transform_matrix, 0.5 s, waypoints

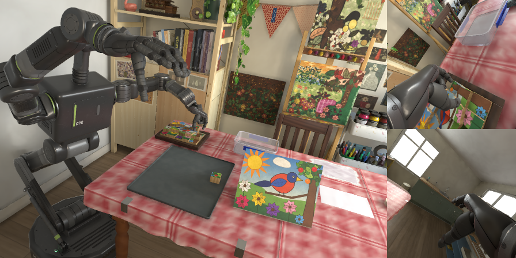R 749 -242 551, 63 8 -77, 76 15 63, 96, tips 15 -12 123, 21 106 124, 4 106 125, -13 107 122, -28 104 102. L 380 530 87, -1 1 -100, -32 -95 0, 30, tips 15 -15 125, 15 -77 125, 6 -43 74, -10 -40 66, -21 -39 60. Base. Camera 1106 -657 702, -49 77 -41, 80 58 12
right matrix: -0.167 0.758 0.631 0.749 0.985 0.152 0.077 -0.242 -0.038 0.634 -0.772 0.551; gripper: 0.096; thumb: 0.015 -0.012 0.123; index: 0.021 0.106 0.124; middle: 0.004 0.106 0.125; ring: -0.013 0.107 0.122; little: -0.028 0.104 0.102
left matrix: 0.948 -0.319 -0.009 0.380 -0.319 -0.948 0.007 0.530 -0.011 -0.003 -1.000 0.087; gripper: 0.030; thumb: 0.015 -0.015 0.125; index: 0.015 -0.077 0.125; middle: 0.006 -0.043 0.074; ring: -0.010 -0.040 0.066; little: -0.021 -0.039 0.060
base: 0.000 0.000 0.000

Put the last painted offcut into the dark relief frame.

right matrix: -0.167 0.758 0.631 0.748 0.985 0.153 0.077 -0.243 -0.038 0.635 -0.772 0.551
left matrix: 0.532 -0.847 0.002 0.460 -0.847 -0.532 0.002 0.453 -0.001 -0.003 -1.000 0.087; thumb: 0.015 -0.016 0.125; middle: 0.007 -0.043 0.074; ring: -0.010 -0.040 0.065
